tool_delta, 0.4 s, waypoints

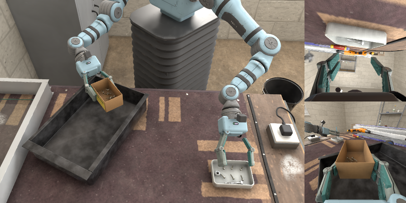R -183 691 702, 54 31 -78, -82 -1 -57, 71. L 272 743 430, 1 39 -92, 99 12 7, 86. Camera 1625, 0 73 68, 100 0 0

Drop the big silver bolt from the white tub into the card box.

R500500500500500500495 L502501508500500500482
